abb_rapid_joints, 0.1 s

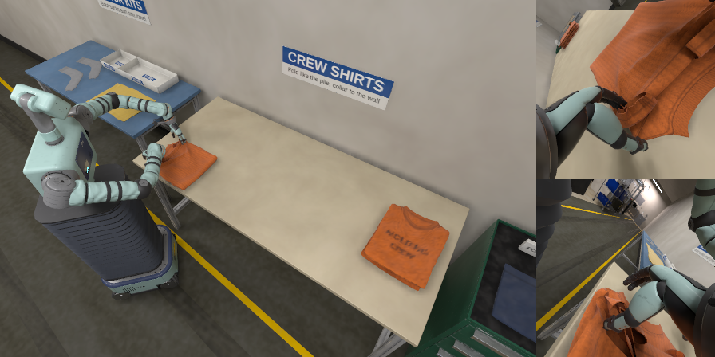R joints 66 0 -75 72 112 -62 -41, 274 219 39, -10 14 -99, -58 80 17, 64, tips 13 1 105, 18 78 106, 4 77 106. L joints 23 68 -29 97 100 -68 -12, 441 363 40, -11 13 -99, -64 75 17, 64, tips 13 -1 104, 18 -78 105, 4 -78 105. Torso joints 276. Base. Camera 698 -1112 1317, 12 63 -77, 97 -23 -3
T_ROB_R: MoveAbsJ [65.9,-0.5,-75.4,71.6,111.9,-61.7,-40.5], vmax, fine, tool0;
T_ROB_R: g_MoveTo 64.2;
T_ROB_R: Set_thumb [12.6,0.8,104.6];
T_ROB_R: Set_index [17.8,77.9,105.5];
T_ROB_R: Set_middle [3.6,77.3,105.7];
T_ROB_L: MoveAbsJ [23.1,68.3,-29.5,96.6,100.4,-67.5,-12.2], vmax, fine, tool0;
T_ROB_L: g_MoveTo 64.1;
T_ROB_L: Set_thumb [12.8,-1.2,104.3];
T_ROB_L: Set_index [17.6,-77.9,105.4];
T_ROB_L: Set_middle [3.6,-78.0,105.1];
Set_torso [275.7];
Set_base [0.0,0.0,0.0];

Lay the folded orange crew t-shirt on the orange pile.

T_ROB_R: MoveAbsJ [67.5,-1.5,-77.2,71.3,112.5,-59.4,-40.2], vmax, fine, tool0;
T_ROB_R: g_MoveTo 63.5;
T_ROB_R: Set_thumb [12.5,1.5,104.6];
T_ROB_R: Set_middle [3.5,77.8,105.2];
T_ROB_L: MoveAbsJ [21.4,69.8,-28.4,97.3,101.6,-67.0,-13.5], vmax, fine, tool0;
T_ROB_L: g_MoveTo 64.2;
T_ROB_L: Set_index [17.5,-78.2,104.6];
T_ROB_L: Set_middle [3.7,-78.1,105.0];
Set_base [-0.1,0.2,0.0];
